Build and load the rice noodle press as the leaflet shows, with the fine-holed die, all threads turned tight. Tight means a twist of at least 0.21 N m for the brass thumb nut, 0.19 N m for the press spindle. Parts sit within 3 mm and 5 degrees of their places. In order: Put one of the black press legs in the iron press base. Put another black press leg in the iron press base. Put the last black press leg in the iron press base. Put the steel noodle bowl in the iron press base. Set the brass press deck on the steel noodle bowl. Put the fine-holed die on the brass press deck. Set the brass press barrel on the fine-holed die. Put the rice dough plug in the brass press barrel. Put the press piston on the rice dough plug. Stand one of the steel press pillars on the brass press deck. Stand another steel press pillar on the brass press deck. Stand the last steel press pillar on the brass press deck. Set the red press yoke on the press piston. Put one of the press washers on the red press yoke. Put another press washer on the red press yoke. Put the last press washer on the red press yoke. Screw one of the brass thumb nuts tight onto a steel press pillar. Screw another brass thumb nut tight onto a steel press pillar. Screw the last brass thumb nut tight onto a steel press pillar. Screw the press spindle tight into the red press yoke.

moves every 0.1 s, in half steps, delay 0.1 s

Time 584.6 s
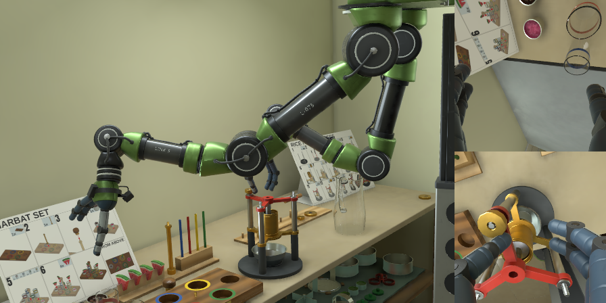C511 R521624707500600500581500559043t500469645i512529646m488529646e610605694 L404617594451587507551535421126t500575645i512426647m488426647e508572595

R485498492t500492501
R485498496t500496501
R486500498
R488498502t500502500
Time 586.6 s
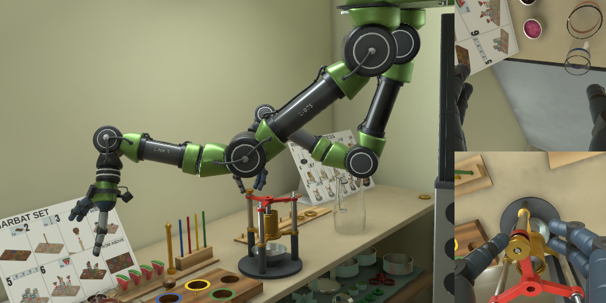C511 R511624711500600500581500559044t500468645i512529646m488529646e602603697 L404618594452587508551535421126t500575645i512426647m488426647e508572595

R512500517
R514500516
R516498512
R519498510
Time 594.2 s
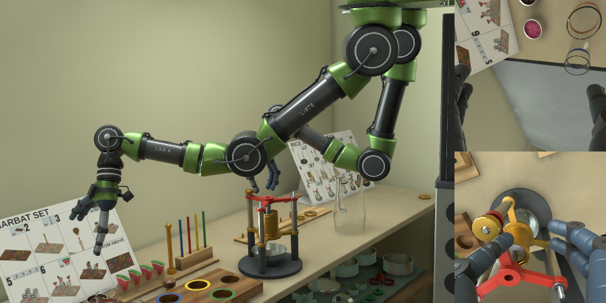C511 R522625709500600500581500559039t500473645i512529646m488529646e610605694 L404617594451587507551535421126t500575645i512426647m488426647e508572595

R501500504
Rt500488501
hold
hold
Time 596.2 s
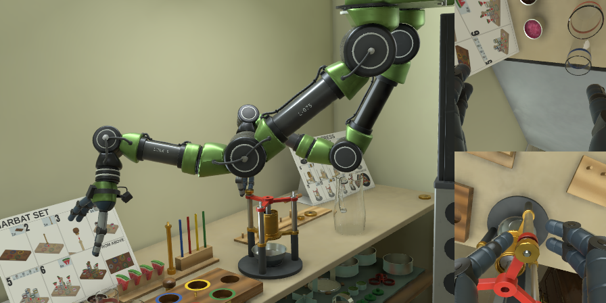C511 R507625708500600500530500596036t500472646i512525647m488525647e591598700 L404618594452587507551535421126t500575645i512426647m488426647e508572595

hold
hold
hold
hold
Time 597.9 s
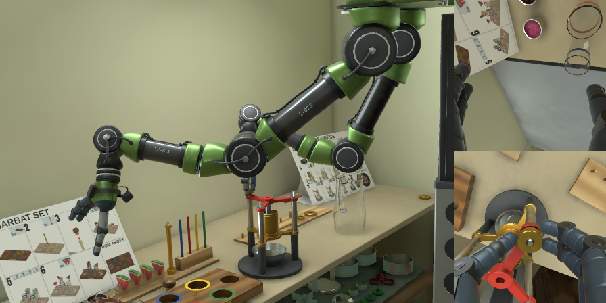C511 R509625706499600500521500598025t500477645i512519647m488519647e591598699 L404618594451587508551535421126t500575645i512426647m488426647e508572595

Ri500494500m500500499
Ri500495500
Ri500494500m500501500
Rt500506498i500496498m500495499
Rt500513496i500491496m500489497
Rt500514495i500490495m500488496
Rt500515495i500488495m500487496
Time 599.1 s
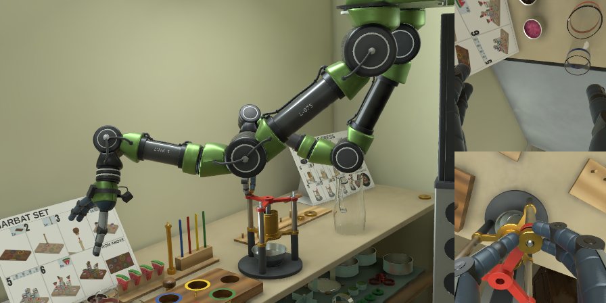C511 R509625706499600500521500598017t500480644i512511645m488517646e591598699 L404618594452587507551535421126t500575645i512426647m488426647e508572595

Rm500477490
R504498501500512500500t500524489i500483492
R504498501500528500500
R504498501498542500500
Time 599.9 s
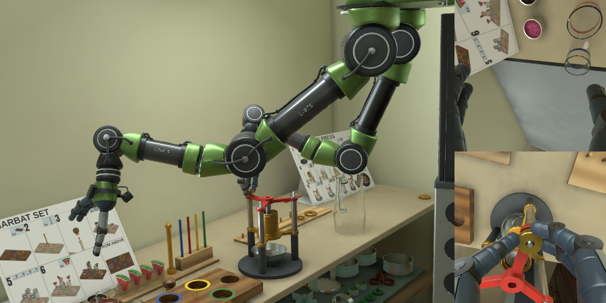C511 R509625706500600500545500589016t500480644i512509645m488517646e595600698 L404618594452587507551535421126t500575645i512426647m488426647e508572595

R504496498500554502500
R502496498500554502500i500485493m500476489
R502496498500554502500
R502496498498552502500
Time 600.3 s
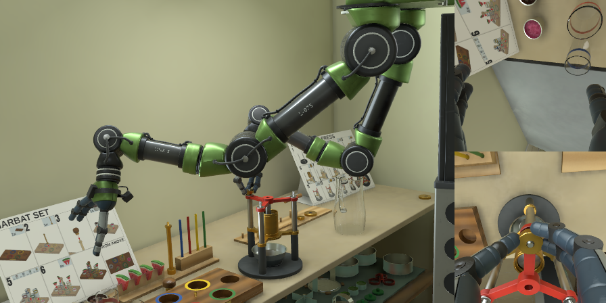C511 R509625706500600501569499572016t500481644i512509645m488517646e599602697 L404617594452587507551535421126t500575645i512426647m488426647e508572595

R502496498498552502500
R502496498498552502500
R499496496500552502500
R499496496500554502500
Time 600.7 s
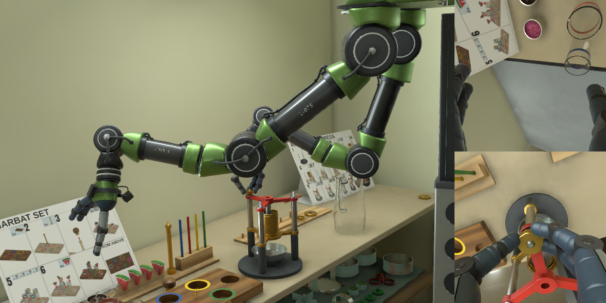C511 R510625707500600500587500549016t500481644i512509645m488518646e602603695 L404617594451587507551535421126t500575645i512426647m488426647e508572595

R499496496500554502500
R499496496500554502500m500474488
R498496496500552502500
R498496496500540502500
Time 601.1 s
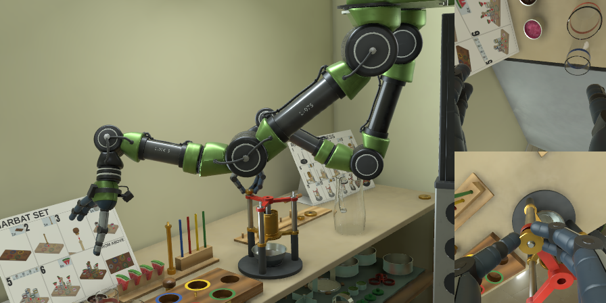C511 R510625707501600500598499521015t500481643i512509645m488518646e604604693 L404617594451587507551535421126t500575645i512426647m488426647e508572595

R496496497500524502500
hold
hold
hold
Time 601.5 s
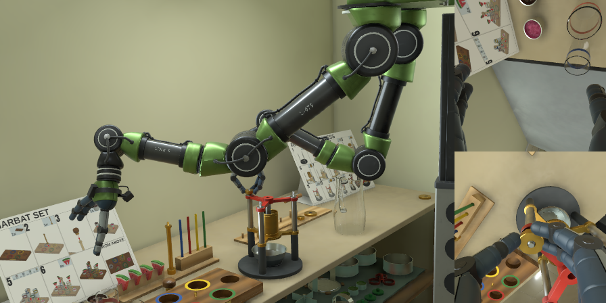C511 R510625707501600500600499504015t500482643i512509645m488518646e605604692 L404617594451587507551535421126t500575645i512426647m488426647e508572595

R502498498500500500500
hold
hold
R500498498
Rt500522490i500485493m500472487
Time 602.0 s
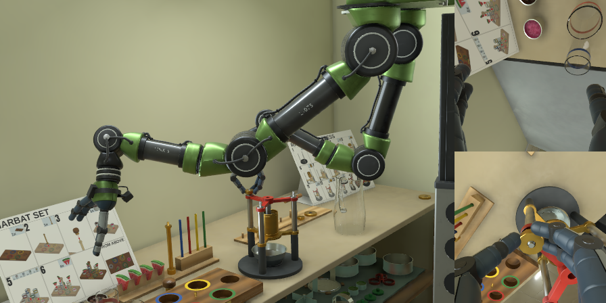C511 R510625707502600501600498504015t500482643i512509645m488518646e605604692 L404617594451587507551535421126t500575645i512426647m488426647e508572595

R502498500500500500500
hold
hold
hold
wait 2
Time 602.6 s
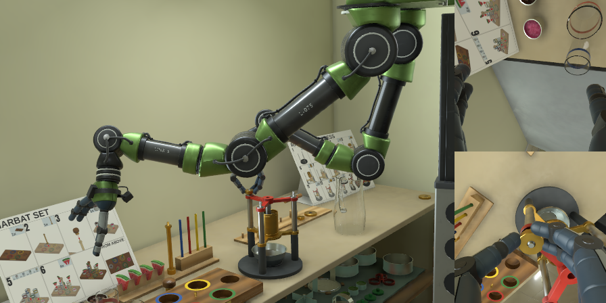C511 R510625707502600501600498504015t500482643i512509645m488518646e605604692 L404617594451587507551535421126t500575645i512426647m488426647e508572595

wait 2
Rt500516494i500490496m500480492
Rt500505498i500497499m500494498
Rt500499500i500501500m500501500
Rt500498500i500502500m500502500
Rt500497500i500503500m500503500
Rt500496500i500505500m500504500
Rt500494501i500514500m500504500
R504500499t500497501i500516500
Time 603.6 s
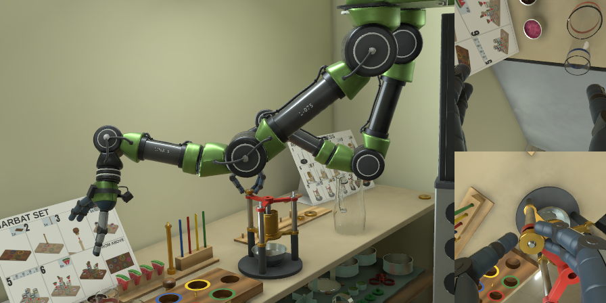C511 R510625707502600501600498504025t500477644i512514646m488523647e605604693 L404618594452587507551535421126t500575645i512426647m488426647e508572595

Rt500499501
Rt500500501i500504501
Ri500499501
hold
R502498502500496502500i500498500
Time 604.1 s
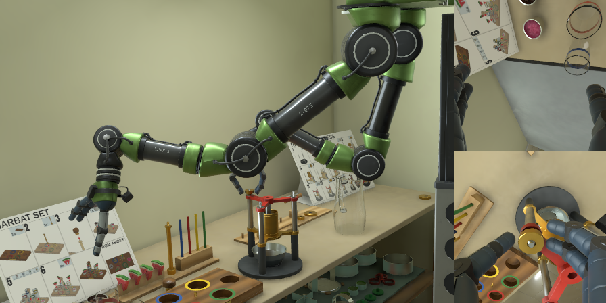C511 R510625707502600501600498504035t500474645i512527647m488525647e605604692 L404618594452587507551535421126t500575645i512426647m488426647e508572595

R500496498499478504500
R498496496499456504500
R498496496498440502500
R500498498500432502500
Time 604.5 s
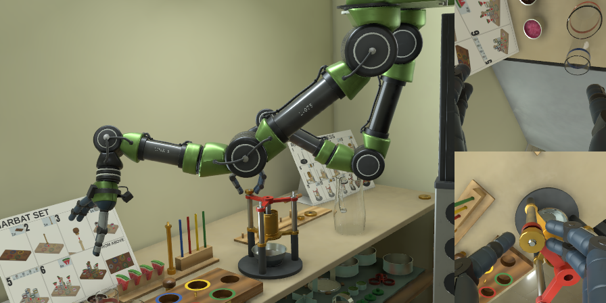C511 R509625706500600500598500518034t500474645i512525647m488525647e605604693 L404618594451587508551535421126t500575645i512426647m488426647e508572595

R500498500500430500500
R502498500500436500500
R502498500498454500500
hold
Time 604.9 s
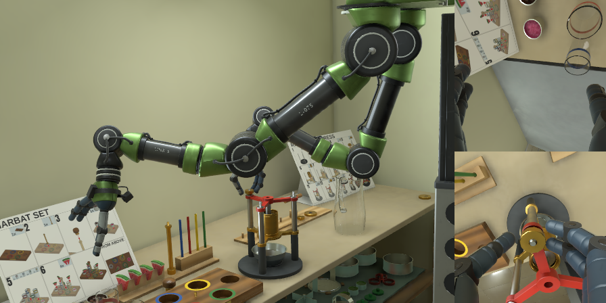C511 R509625706500600501585500553034t500474645i512525647m488525647e602603695 L404618594452587507551535421126t500575645i512426647m488426647e508572595

hold
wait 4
R502500502
hold
hold
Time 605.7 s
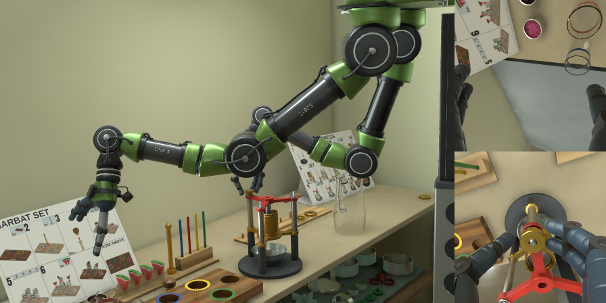C511 R509625706500600500581500559034t500474645i512525647m488525647e601602696 L404618594452587507551535421126t500575645i512426647m488426647e508572595

hold
R504498501
R509498505
R513498506
R511500511
R510500513
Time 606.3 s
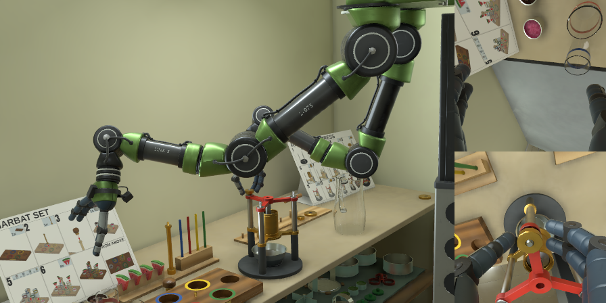C511 R510625707500600500581500559034t500474645i512525647m488525647e601603696 L404618594452587508551535421126t500575645i512426647m488426647e508572595

R506498515
R504498516
R502498518
R502500518
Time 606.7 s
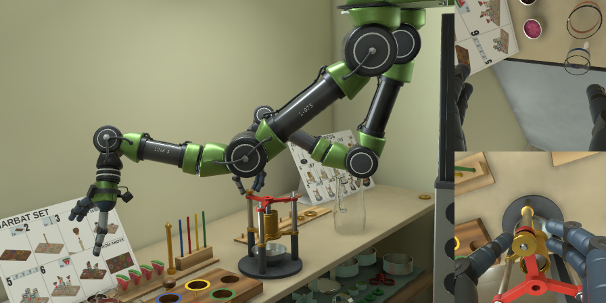C511 R510625709500600500581500559036t500472646i512525647m488525647e602603696 L404618594452587508551535422126t500575645i512426647m488426647e508572595

R504500518t500503499
R504500518
R506498517
R508498515t500503500
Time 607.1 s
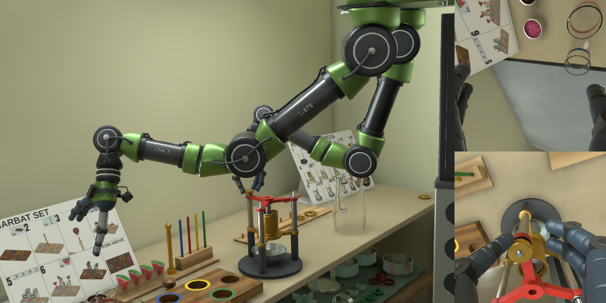C511 R510625711500600500581500559035t500473645i512525647m488525647e601602697 L404618594452587507551535421126t500575645i512426647m488426647e508572595

R510498513t500502500
R511500511t500501500
R513500510
R513500510
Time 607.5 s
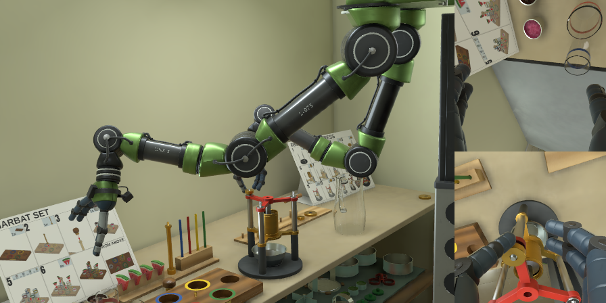C511 R511625713500600500581500559034t500475645i512525647m488525647e602602697 L404618594452587508551535421126t500575645i512426647m488426647e508572595

R514498512t500499500
R513498510
R515498508
R517498504
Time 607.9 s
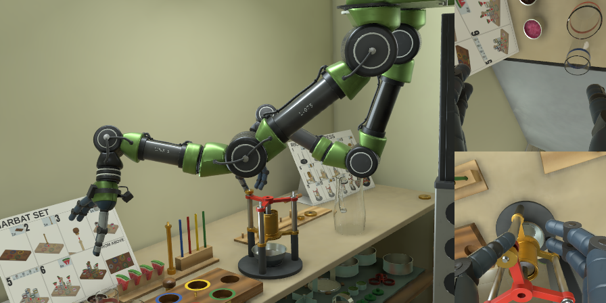C511 R513625715500600500581500559034t500474645i512525647m488525647e603603698 L404617594451587507551535421126t500575645i512426647m488426647e508572595

R519498504
R518500502
R518500502
R518500502
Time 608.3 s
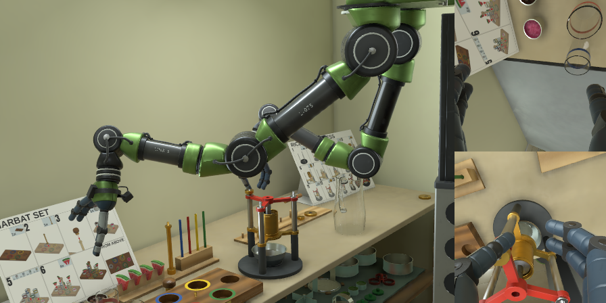C511 R516625716500600500581500559034t500474645i512525647m488525647e604603697 L404618594452587507551535421126t500575645i512426647m488426647e508572595

R516498500
R516498498
R515500494
R515500490
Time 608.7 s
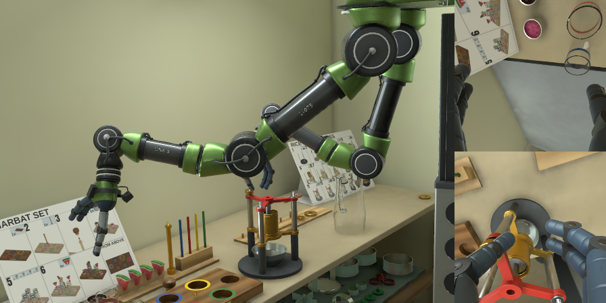C511 R518625715500600500581500559034t500474645i512525647m488525647e606604697 L404617594451587507551535421126t500575645i512426647m488426647e508572595

R513500488
R513498488
R513498488
R513500488
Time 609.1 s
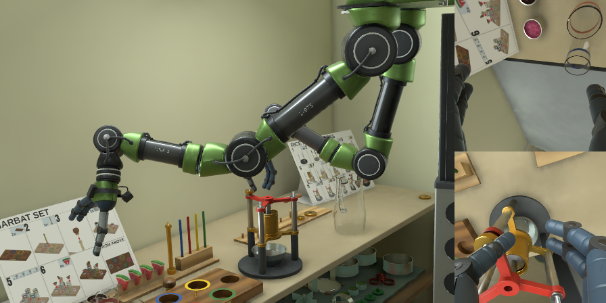C511 R520625714500600500581500559033t500475645i512525647m488525647e608604696 L404617594451587507551535421126t500575645i512426647m488426647e508572595

R508500485
R504500485t500498501
R500498484
R498500484
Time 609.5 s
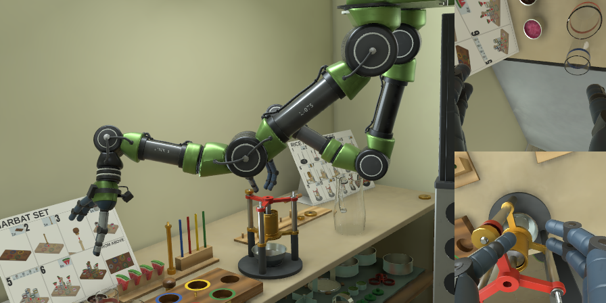C511 R521625712500600500581500559033t500476645i512525647m488525647e610605695 L404617594451587507551535421126t500575645i512426647m488426647e508572595

R498500484t500496501
R498500484
R496500484t500493501
R492500485t500492501
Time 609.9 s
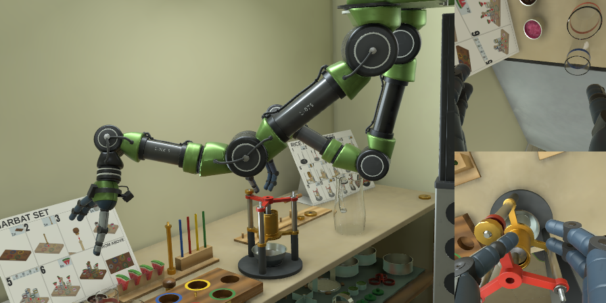C511 R521625710500600500581500559030t500478645i512525647m488525647e610605695 L404617594451587507551535421126t500575645i512426647m488426647e508572595

R488500487t500491501
R484500488t500490502
R500500500t500488502
Rt500487503
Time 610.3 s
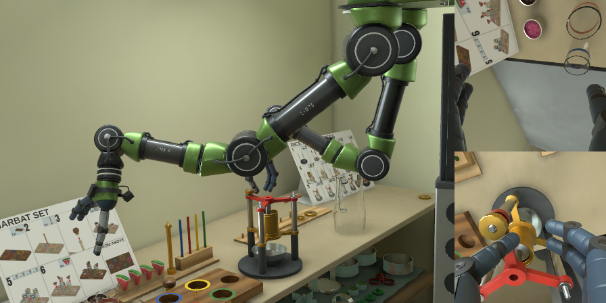C511 R520625707500600500581500559028t500480644i512525647m488525647e609605694 L405617594451587507551535421126t500575645i512426647m488426647e508572595

R503500508t500486503
Rt500487502
hold
Rt500488502
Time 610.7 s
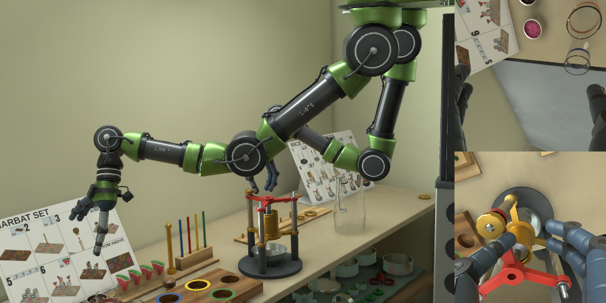C511 R521625708500600499581500559033t500475645i512525647m488525647e610605694 L404617594451587507551535421126t500575645i512426647m488426647e508572595

R494500503t500488502
R496500502502492500500
R500500502502478500500
R493498495502466500500
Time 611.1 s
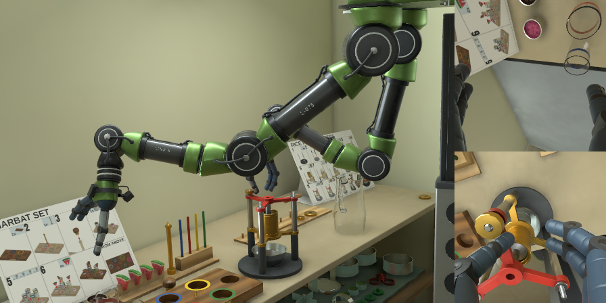C511 R521625708500600500579500561036t500473646i512525647m488525647e610605694 L404617594451587507551535421126t500575645i512426647m488426647e508572595

R482498486502458500500
R467498482502456500500t500495500
R458498485500456500500t500499500
R453498494500458500500t500506499
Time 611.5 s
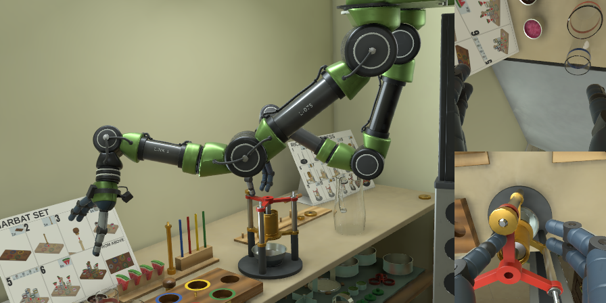C511 R518625706500600501563499577045t500463647i512525647m488525647e606604695 L404618594452587507551535421126t500575645i512426647m488426647e508572595

R452498504500458500500t500509499
R451498512500458500500t500508499
R450498517498456500500t500505499
R471498508498456500500
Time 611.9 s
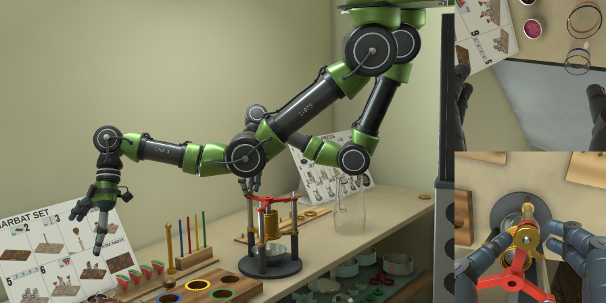C511 R509625707500600501543499590037t500472646i512525647m488525647e596600698 L404617594451587507551535421126t500575645i512426647m488426647e508572595

R501500492500458500500
R520500485500468502500
R521498487500480500500
hold
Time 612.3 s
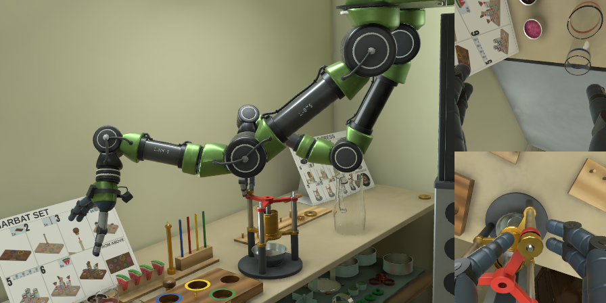C511 R508625706500600501523499597035t500473645i512525647m488525647e591598699 L404618594452587507551535421126t500575645i512426647m488426647e508572595

hold
R502500502500500500500
hold
Rt500505500i500495500m500495500
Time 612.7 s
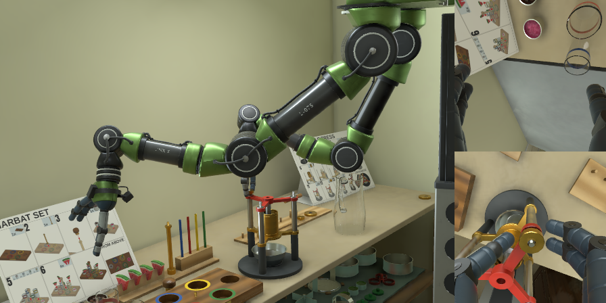C511 R509625705500600501520499598035t500473645i512525647m488525647e591598699 L404618594452587507551535421126t500575645i512426647m488426647e508572595

hold
Rt500505500i500495500m500495500
Rt500505500i500495500m500495500
Rt500505500i500495500m500495500
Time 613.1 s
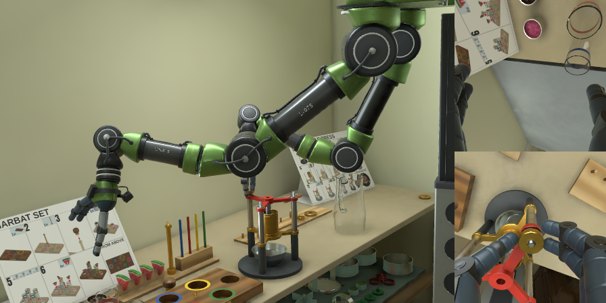C511 R509625705500600501520499598026t500478645i512521647m488521647e591598699 L404617594451587508551535421126t500575645i512426647m488426647e508572595

Rt500499500i500495500m500500499
Rt500499500i500495500
Ri500495500
Ri500495500
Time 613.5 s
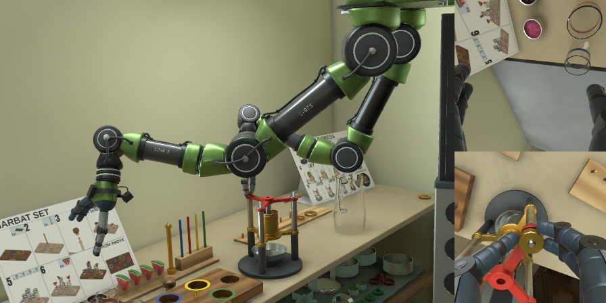C511 R509625705500600501520499598023t500478646i512515647m488521646e591598699 L404618594452587507551535421126t500575645i512426647m488426647e508572595

Ri500494500m500501501
Ri500494500
Ri500493499m500501500
Ri500492499
Rt500509497i500492496m500493498
Rt500519492i500485492m500485495
Rt500528486i500478487m500479492
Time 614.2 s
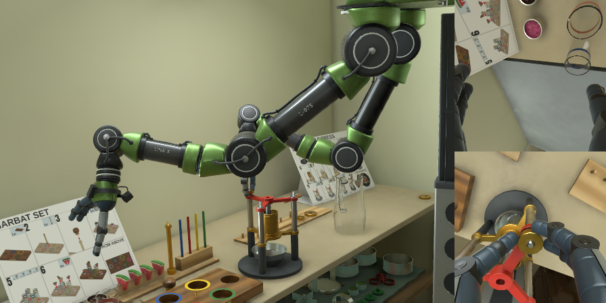C511 R509625706500600501521499598020t500479646i512510648m488521646e591598699 L404618594452587507551535421126t500575645i512426647m488426647e508572595

Rm500479492
Ri500481490
hold
Ri500482491
